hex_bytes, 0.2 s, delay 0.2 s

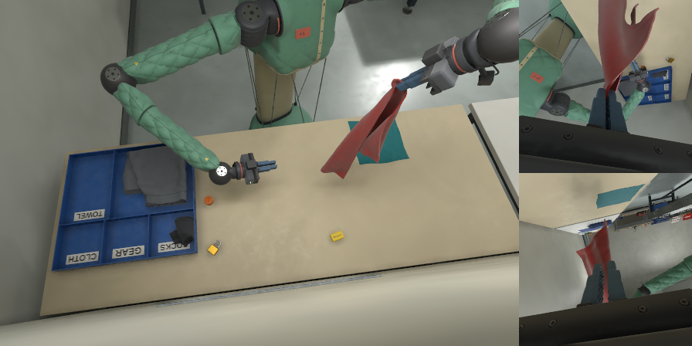R 31 980 430, 95 21 25, -25 0 97, 8. L 340 544 451, -43 87 24, -49 0 -87, 3. Base. Camera 1237, -2 93 37, 100 2 0

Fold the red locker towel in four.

800800800800800800EAE7F78057FE800800800FFF800800800
